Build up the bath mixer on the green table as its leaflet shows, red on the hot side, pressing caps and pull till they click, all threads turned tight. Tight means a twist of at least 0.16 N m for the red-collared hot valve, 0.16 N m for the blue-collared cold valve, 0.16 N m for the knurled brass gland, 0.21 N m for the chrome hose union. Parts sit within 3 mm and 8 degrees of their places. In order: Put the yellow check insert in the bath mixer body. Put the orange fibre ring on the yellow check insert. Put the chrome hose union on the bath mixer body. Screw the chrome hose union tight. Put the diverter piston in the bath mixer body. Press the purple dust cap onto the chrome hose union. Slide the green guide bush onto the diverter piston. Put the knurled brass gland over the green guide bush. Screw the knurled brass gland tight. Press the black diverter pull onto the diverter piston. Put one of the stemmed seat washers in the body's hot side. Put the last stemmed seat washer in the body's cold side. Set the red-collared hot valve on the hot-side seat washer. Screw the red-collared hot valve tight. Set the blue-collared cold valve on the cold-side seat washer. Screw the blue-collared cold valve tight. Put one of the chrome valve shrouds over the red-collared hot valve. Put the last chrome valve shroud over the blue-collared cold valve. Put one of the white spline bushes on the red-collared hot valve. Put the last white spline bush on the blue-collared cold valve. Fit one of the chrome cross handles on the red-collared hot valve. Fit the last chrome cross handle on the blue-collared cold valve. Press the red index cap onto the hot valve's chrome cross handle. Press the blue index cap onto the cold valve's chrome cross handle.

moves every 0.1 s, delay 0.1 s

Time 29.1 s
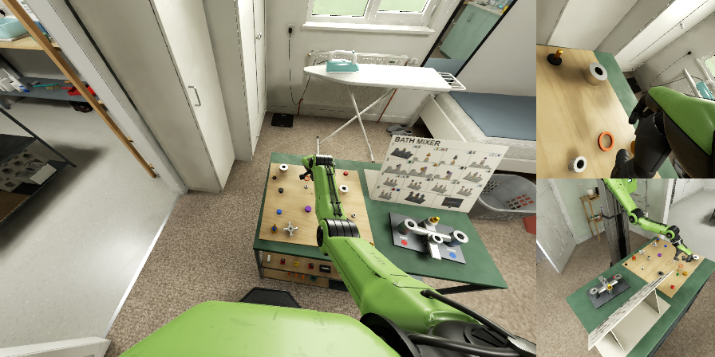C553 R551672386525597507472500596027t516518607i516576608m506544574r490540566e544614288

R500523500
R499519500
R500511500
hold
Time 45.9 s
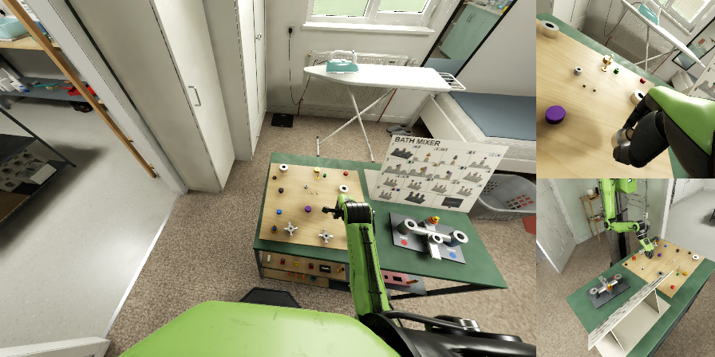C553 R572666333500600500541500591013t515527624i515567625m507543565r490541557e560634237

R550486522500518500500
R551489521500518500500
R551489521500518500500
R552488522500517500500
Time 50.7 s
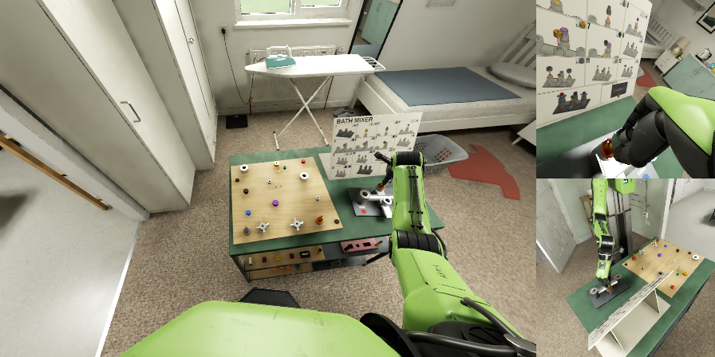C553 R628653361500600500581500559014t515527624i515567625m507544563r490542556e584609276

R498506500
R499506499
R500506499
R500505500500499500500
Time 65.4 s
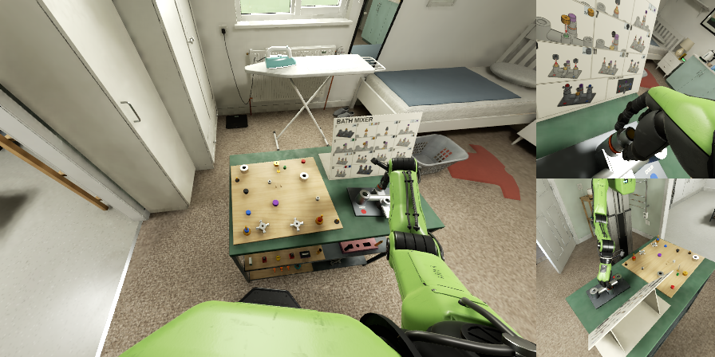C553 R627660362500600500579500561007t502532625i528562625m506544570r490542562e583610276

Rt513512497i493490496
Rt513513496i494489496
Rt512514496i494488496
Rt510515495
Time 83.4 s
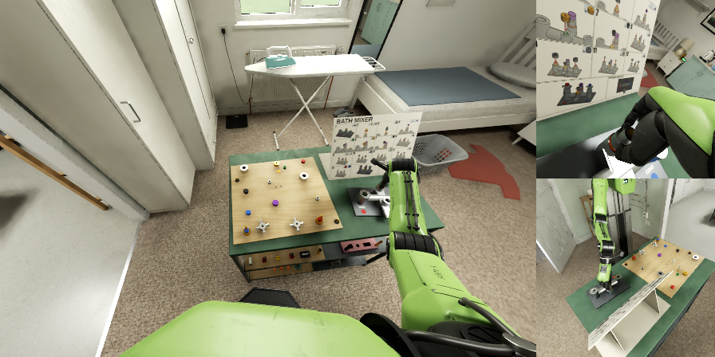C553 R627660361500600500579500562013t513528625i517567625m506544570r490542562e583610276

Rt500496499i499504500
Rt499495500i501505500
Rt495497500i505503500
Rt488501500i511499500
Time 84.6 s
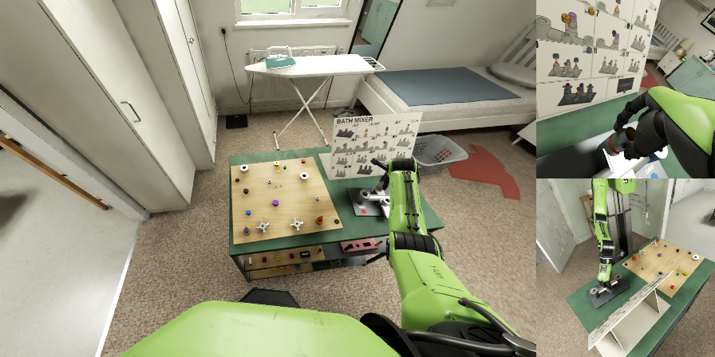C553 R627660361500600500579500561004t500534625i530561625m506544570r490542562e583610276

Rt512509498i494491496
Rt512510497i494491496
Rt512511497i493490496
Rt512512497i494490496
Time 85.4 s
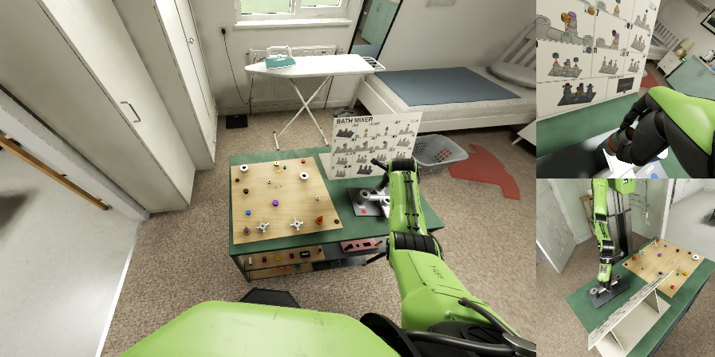C553 R627660361500600500579500562013t512528625i519567625m506544570r490542562e583610276

Rt498496500i501505500
Rt497497500i503503500
R500500500t492500500i507500500
Rt489505500i511495500
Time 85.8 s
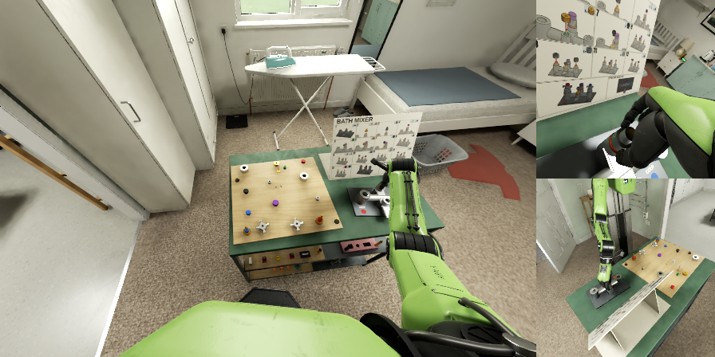C553 R627660361500600500579500561019t508524625i522572625m506544570r490542562e583610276

Rt488508500i511493500
Rt494508499i507492499
Rt502510499i500491498
Rt509513499i494487497
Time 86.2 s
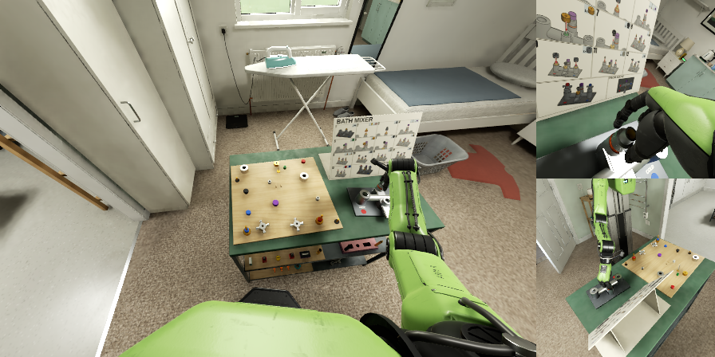C553 R627660361500600500579500561007t497532624i533564625m506544570r490542562e583610276

Rt511513499i492487497
Rt512508500i494491498
hold
Ri495491497
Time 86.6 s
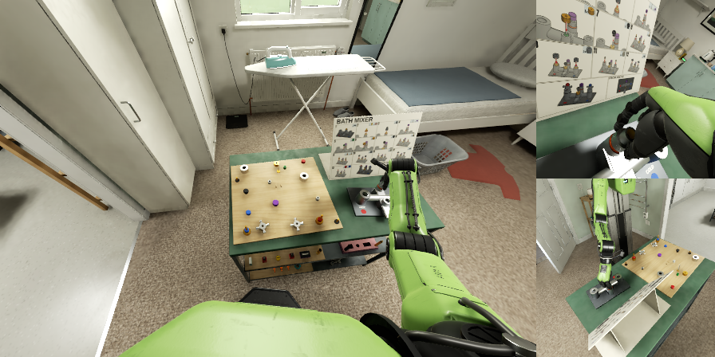C553 R627660362500600500579500561004t500534625i529561625m506544570r490542562e583610276

hold
hold
Rt510510499
Ri495491496
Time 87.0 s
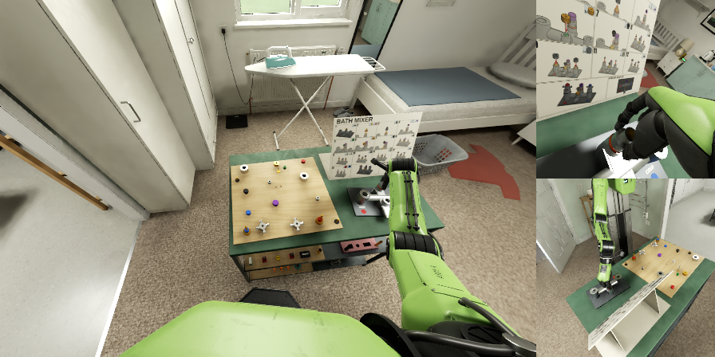C553 R627660362500600500579500562005t502533625i528562625m506544570r490542562e583610276

hold
Rt510510498
Rt506511498i498490497
Rt500503499i501497499
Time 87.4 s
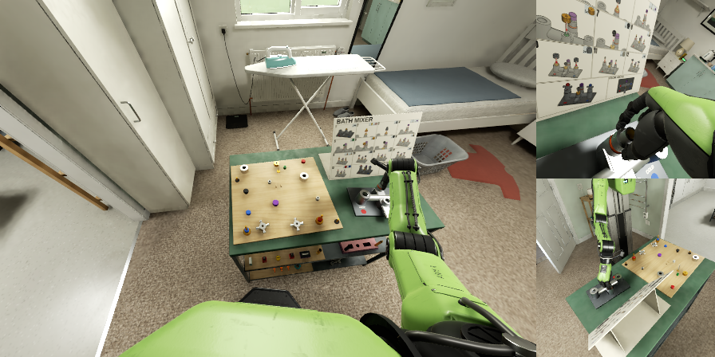C553 R627660361500600500579500562007t502532625i527563625m506544570r490542562e583610276

Rt496498499i504503500
Rt498496500i502505500
Rt503494500i497506500
Rt509493500i490506500
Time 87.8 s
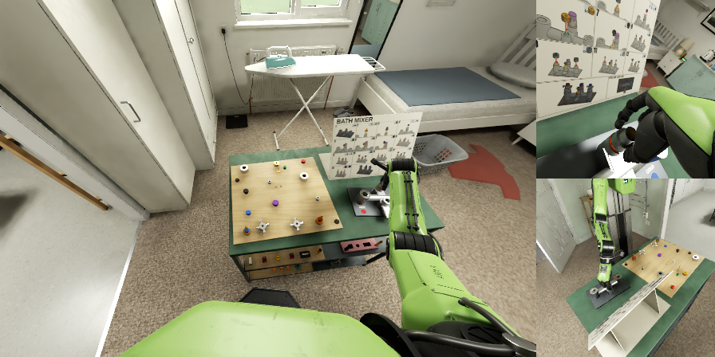C553 R627660361500600500579500561011t500530624i530567625m506544570r490542562e583610276

Rt513494500i487505500
R500500500t499500500i501500500
Rt501500500i499500500m500500502r500500501
Rt505498500i496500501m500499504r500499504
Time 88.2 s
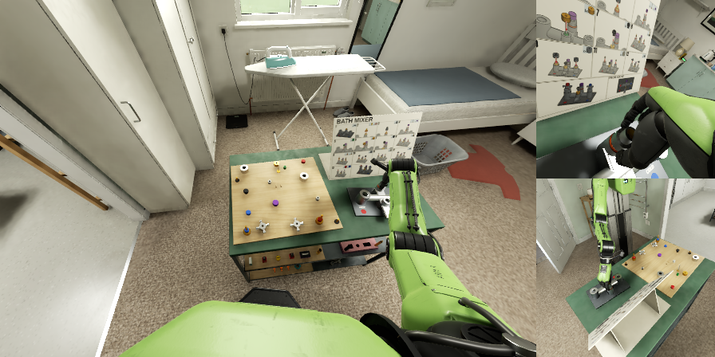C553 R627660361500600500579500561018t508525625i522571625m506544570r490542562e583610276

Rm500499504
Rt506508500i495498500r500499503
Rt502506500i498494500
Rt501506500i499493500
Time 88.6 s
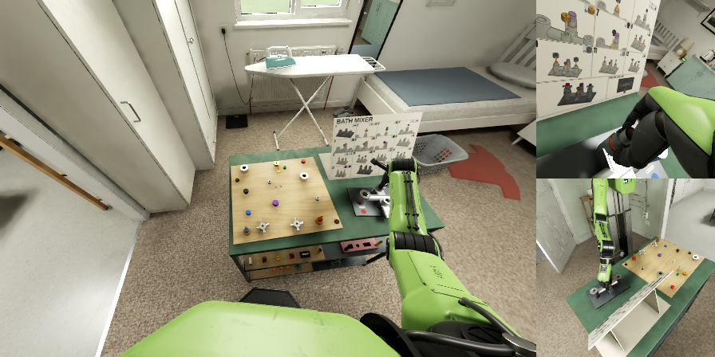C553 R627660361500600500579500561016t515526625i516571626m506543574r490540566e583610276

Rt500500499i499497500
Rt501506498i501495498
Rt501511497i501491497m500500497r500500498
Rt501515497i502488497r500500497
Rt501514497m500500497
Rt501513497m500500497r500500497
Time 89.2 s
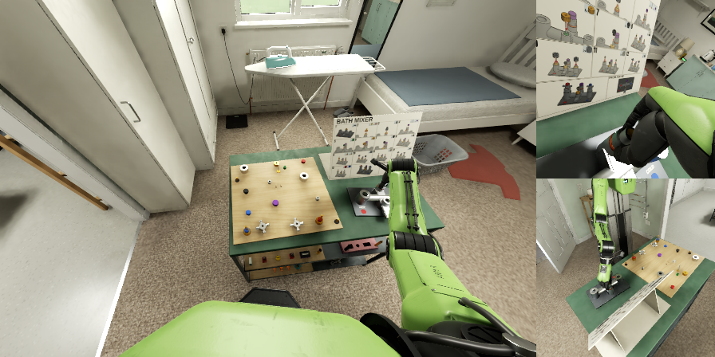C553 R627660361500600500579500562013t515528624i515568625m507543572r490540564e583610276

Rm500500497r500500497
Ri501488497m500500497
Rm500500497r500500497
hold
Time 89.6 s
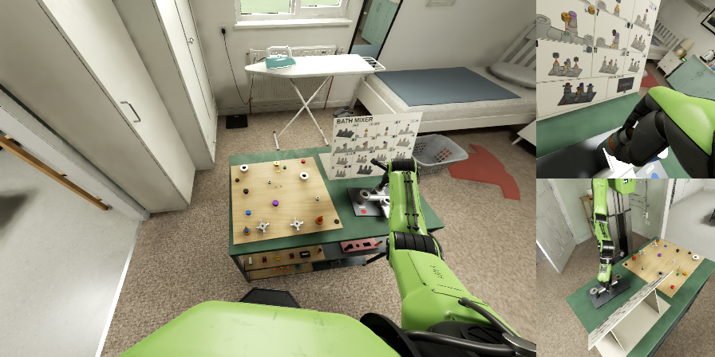C553 R627660361500600500579500562012t515528625i515568626m507543567r490540559e583610276

Rt501505499i501495499m500500502r500500502
Rt500497500i500503500m500500504r500500504
Rt499495500i501505500m500500504r500500504
Rt493497500i506503500m500500503r500500503
Rt487502500i512499500m500500503r500500502
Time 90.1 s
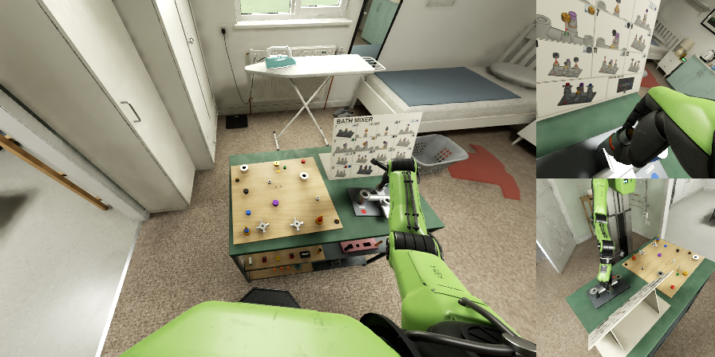C553 R627660361500600500579500562016t514526625i515571626m507543570r490540563e583610276

Rt484507500i516493500r500500502
Rt488509500i512491500m500501502r500500502
Rt496509499i505491499
Rt503510500i497491499m500500501
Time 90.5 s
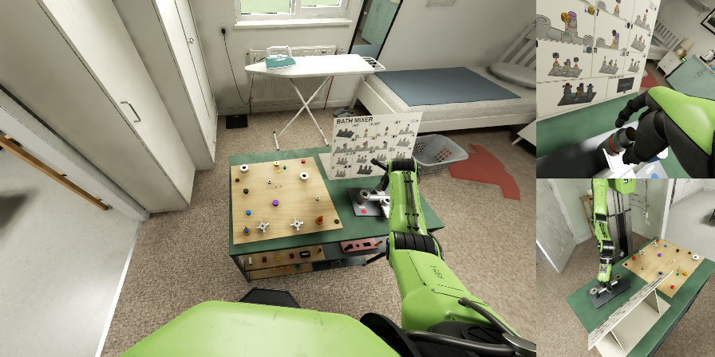C553 R627660361500600500579500561011t498529625i532567626m507543573r490540565e583610276

Rt507510499i494491498m500500501r500500501
Rt509506500i495494499
Ri495495499m500500501
Rt509505500i495496499r500500501
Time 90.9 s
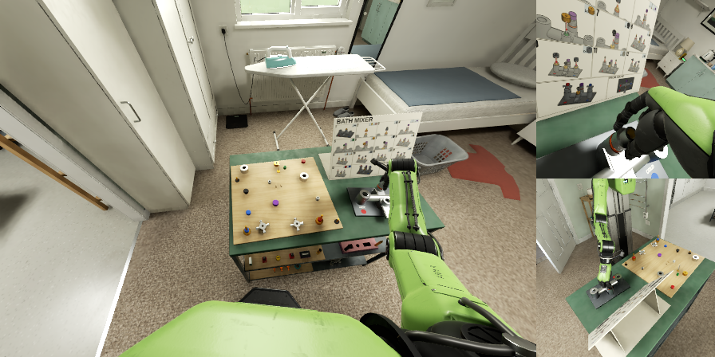C553 R627660361500600500579500561003t499535625i530561625m507544574r490540566e583610276

Rt510505499i494496498
Rt511505499i493496498
Rt512506498i492496498m500500501
Rt512506498i492495498
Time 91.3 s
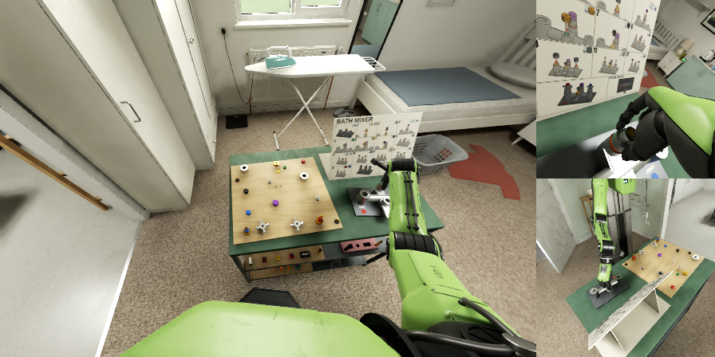C553 R627660361500600500579500562008t503531625i526565626m507544575r490540567e583610276

Rt512508498i493493498
hold
Rt505500500i497501500
Rt503497499i498504500
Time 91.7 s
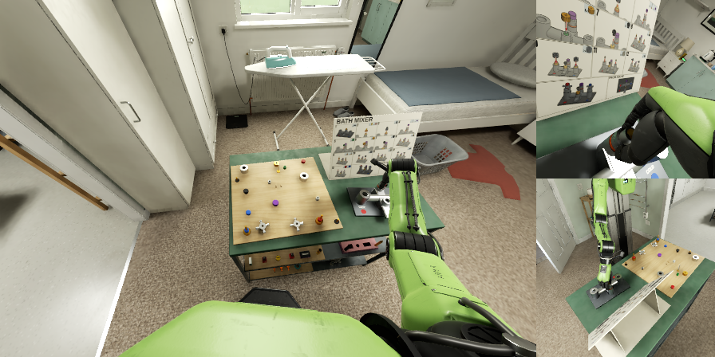C553 R627660361500600500579500562013t513528625i516568626m507544576r490540567e583610276

Rt503496499i499505499
Rt498497499i503503499
Rt489500500i510500500
Rt483505500i516495500
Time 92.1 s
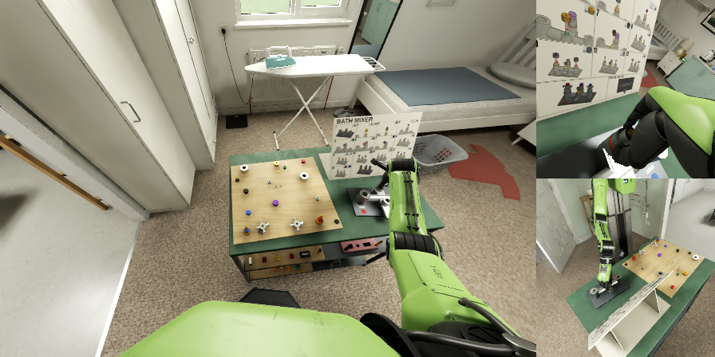C553 R627660361500600500579500562019t516524624i515573625m507544576r490540567e583610276

Rt483509500i515492500
Rt491510500i508491500
Rt500510500i500491500
Rt507510500i495490499
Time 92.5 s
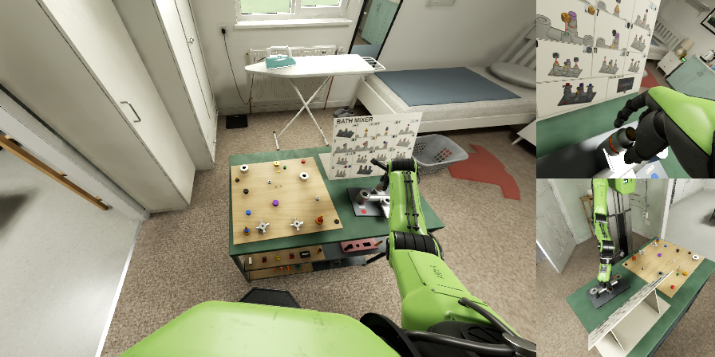C553 R627660361500600500579500561009t497531625i533565625m507544576r490540567e583610276

Rt508509500i495491498
Rt508506500i495495498
Rt509505500
Rt510504499i494496498
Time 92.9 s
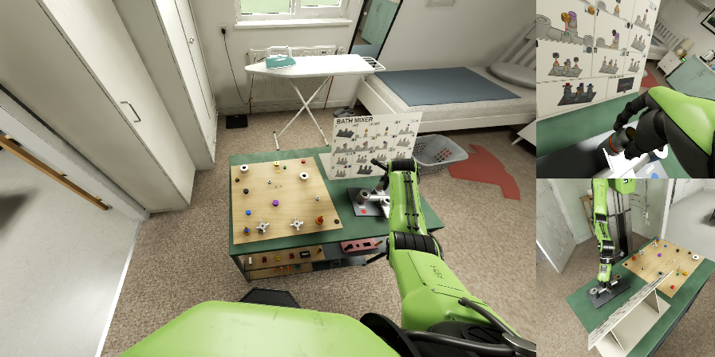C553 R627660361500600500579500561003t499535625i530561626m507544576r490540567e583610276

Rt511504499i493496498
Rt512504498i492496498
Rt513505498i492495498
Rt513507498i492494498
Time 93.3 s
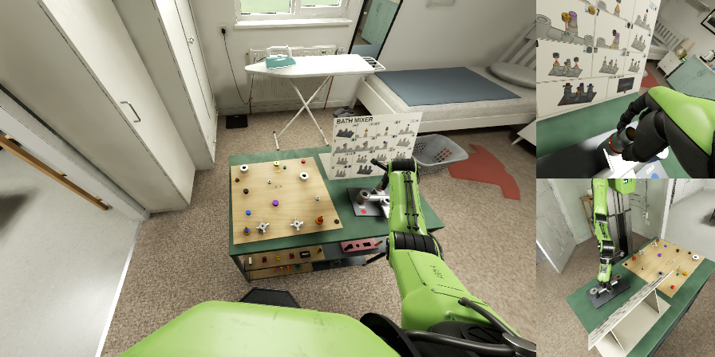C553 R627660361500600500579500562009t503531624i524565626m507544576r490540567e583610276

Rt512508498
Rt511509498
Rt507498500i497503500
Rt507496500i498505500
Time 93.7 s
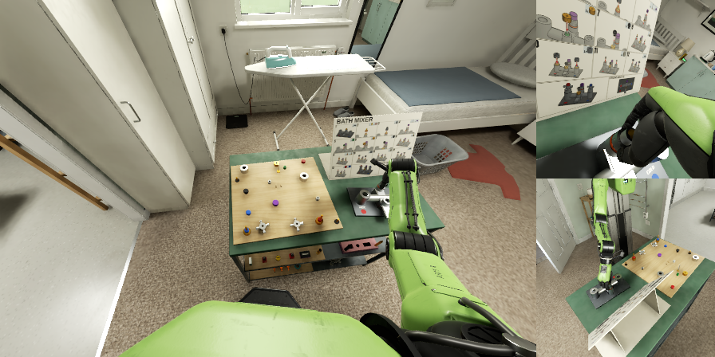C553 R627660362500600500579500562013t510528624i516568626m507544576r490540567e583610276

Rt503497500i500505500
Rt493499500i507502500
Rt485503500i514497500
Rt482508500i516492500
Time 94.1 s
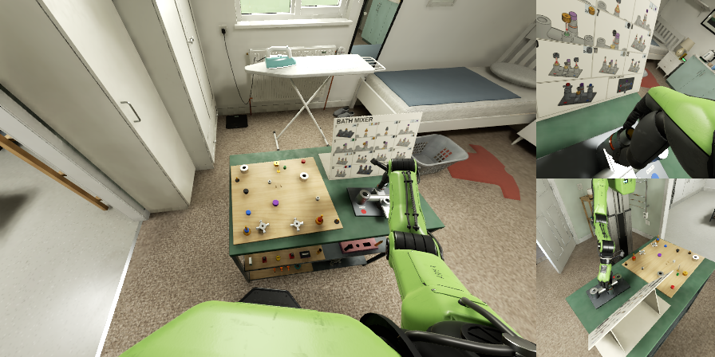C553 R627660362500600500579500562019t514524625i517573626m507544576r490540567e583610276

Rt488509500i512491500
Rt497509499i504491499
Rt505510500i497491499
Rt508510500i494491498
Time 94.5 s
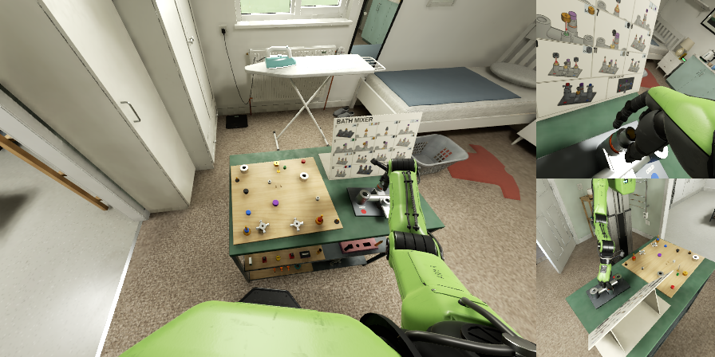C553 R627660361500600500579500561006t497533625i533564626m507544576r490540567e583610276

Rt508506500i495494499
Rt508505500i495495498
Rt509504499i494496498
Rt510504499i493497498
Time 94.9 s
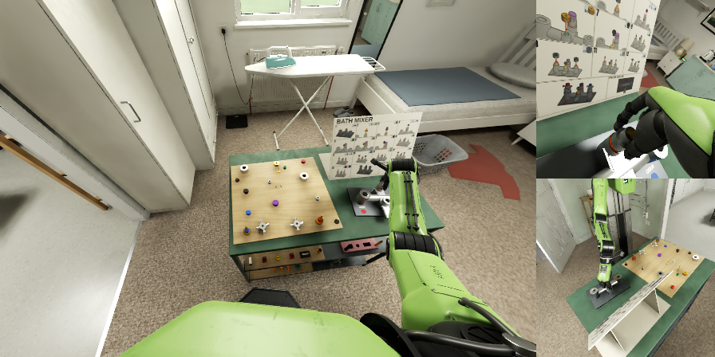C553 R627660361500600500579500562003t499534625i529562626m507544576r490540567e583610276

Rt513504499i493497498
Rt514504499i492496498
Rt515505499i492495498
Rt516506499i493494498
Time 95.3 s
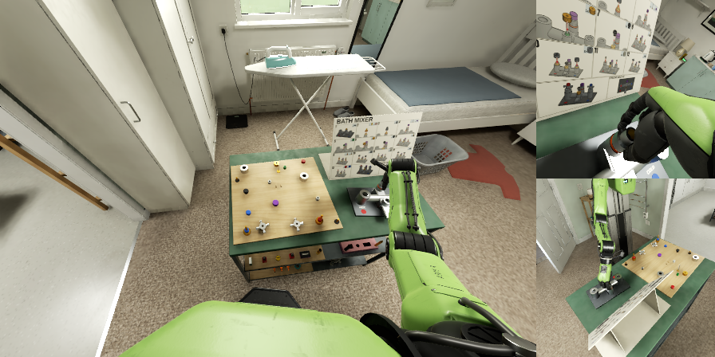C553 R627660362500600500579500562008t501532624i523566626m507544576r490540567e583610276

Rt515507499
Rt512497501i497502500
Rt510494501i498505501
Rt508494500i499506500
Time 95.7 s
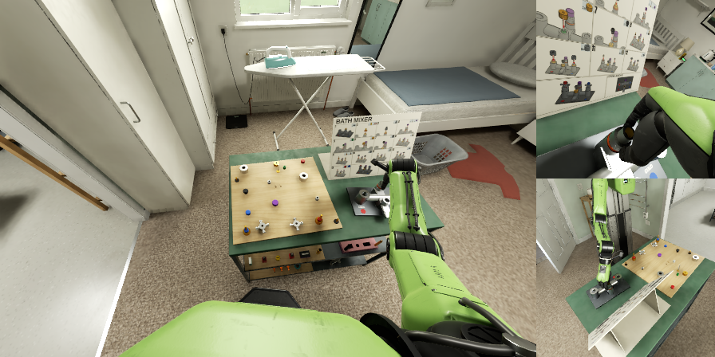C553 R628661361500600500579500562011t508529624i515568625m507544576r490540567e583610276

Rt497498500i504503500
Rt488501500i512499500
Rt482506500i516494500
Rt485509500i515491500
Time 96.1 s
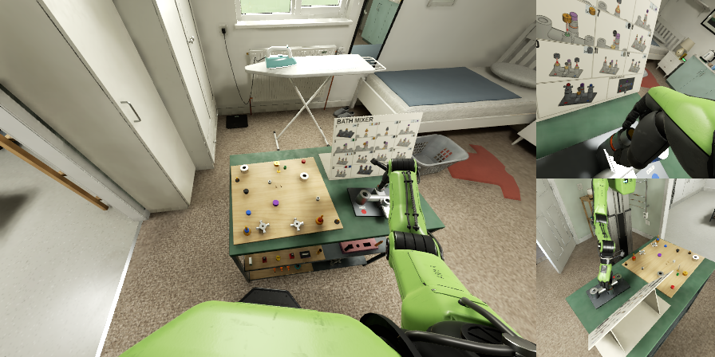C553 R627660361500600500579500562019t511524625i519573626m507544576r490540567e583610276

Rt493510499i507491499
Rt502510500i499491499
Rt507510499i494491498
Rt509506501
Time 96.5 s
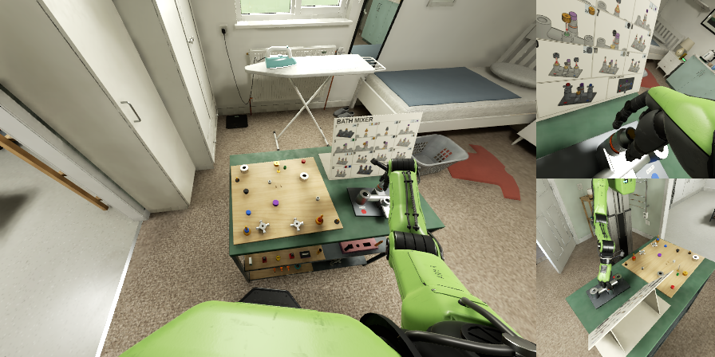C553 R627660361500600500579500561004t497534624i532562625m507544576r490540567e583610276

Ri496495499
Rt508505500i495495499
Rt509505499i494496498
Rt511504499i493497498
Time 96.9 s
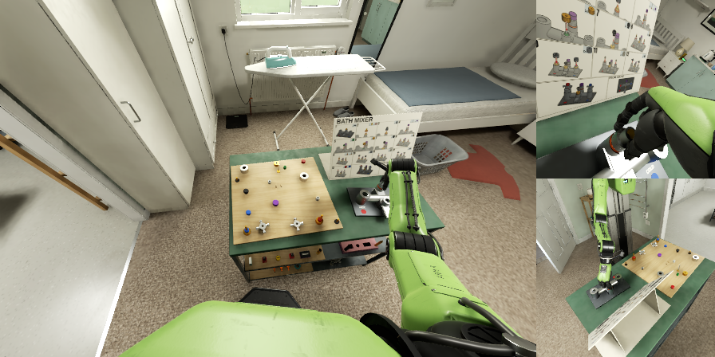C553 R627660361500600500579500562004t499534625i529562626m507544576r490540567e583610276

Rt513504499i493496498
Rt514504499i493496498
Rt514506498i493495498
Rt515507498i494494498
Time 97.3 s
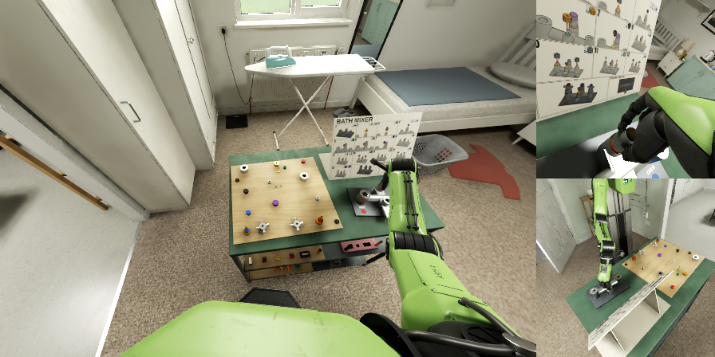C553 R627660362500600500579500562009t502531624i523566626m507544576r490540567e583610276

Rt508508498
Rt505504499i498497499
Rt504498500i499503500
Rt504496500i500505500
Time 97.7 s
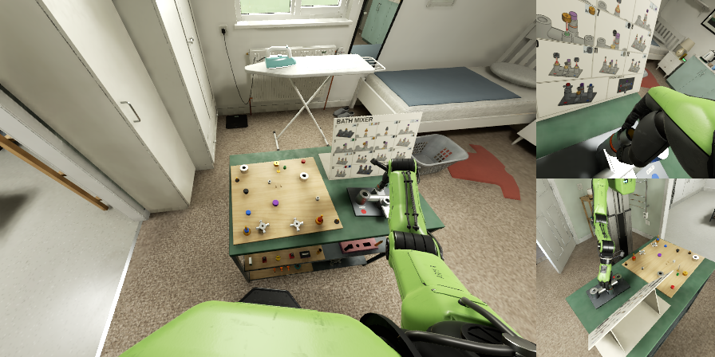C553 R627660362500600500579500562013t510528624i516568625m507544576r490540567e583610276

Ri500504500
hold
Ri499501500
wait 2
Rt501498500i500499500m500500499r500500499
hold
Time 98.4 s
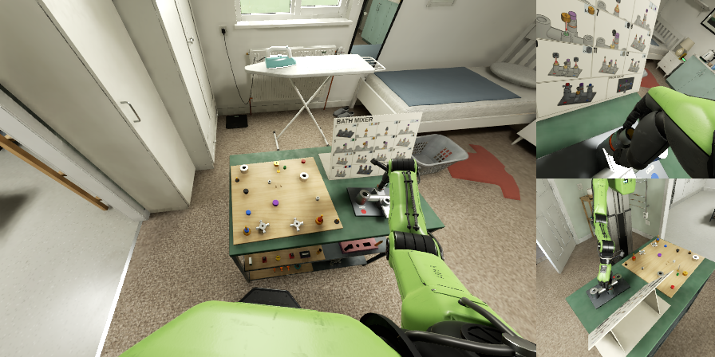C553 R627660361500600500579500561020t514523624i516573625m507544575r490540567e583610276

Rt501502500
Rt500505500i499495500
Rt500505500
Rt500504500i500495500
Rt500502499m499500499
Rt501508498i502491498m500500498r500500498
Rt501514496i502485496m500500497r500500497
Rt501517496i502483495m500500497r500500497
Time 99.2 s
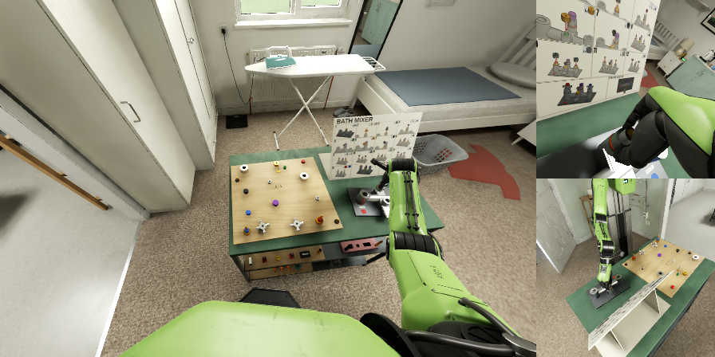C553 R627660361500600500579500561014t515527624i516568626m507544573r490540565e583610276

Ri502483495m500500497r500500497
Rm500500497r500500497
Rt502516495m500500497r500500497
Rm500500497r500500497
Rt501514496i501485496m500500497r500501497
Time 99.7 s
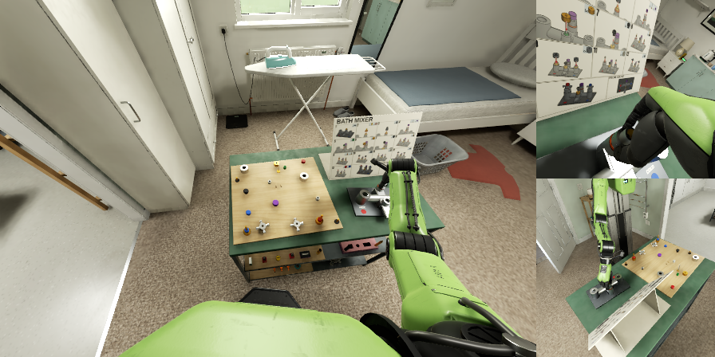C553 R627660361500600500579500561013t515528624i516568625m507544569r490540561e583610276

Rt501519495i502482495m500500501r500500501
Rt501506498i501494498m500500503
Rt500495500i501505500m500500504r500499504
Rt497495500i503504500m500500503
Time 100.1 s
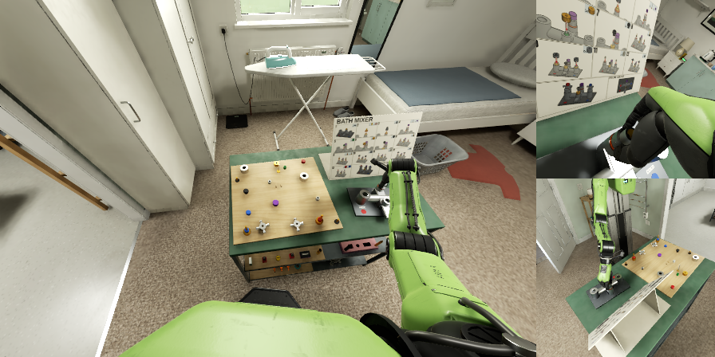C553 R627660361500600500579500562014t515528624i516569625m507544569r490540561e583610276

Rt491498500i509502500m500500503r500500503
Rt485504500i514496500
Rt484508500i515493500m500501502r500500502
Rt491509500i509491500m500501502r500500502
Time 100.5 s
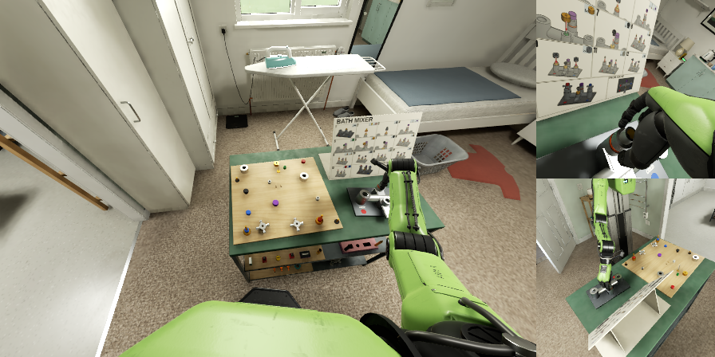C553 R627660361500600500579500561016t504526624i527570625m507544573r490540564e583610276

Rt502512500i500489499
Rt511516498i492484496
Rt514517497i490483494m500500501r500500501
Rt515511499i492488496
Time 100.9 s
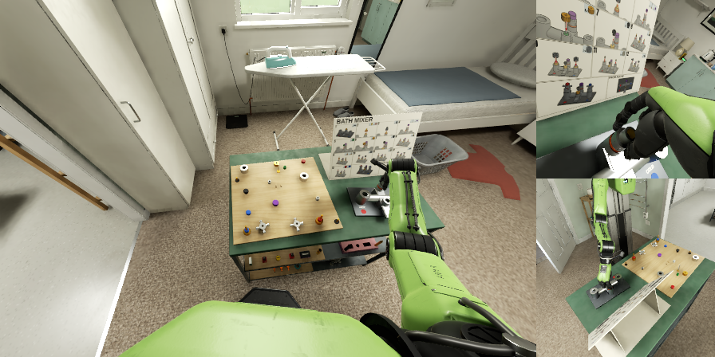C553 R627660361500600500579500561003t500535624i531560625m507545574r490540566e583610276

Rt515511498
Rt515511497i492488495
Rt516512496r500500501
Rt517513496i492487494m500500501
Rt518514495i493486494
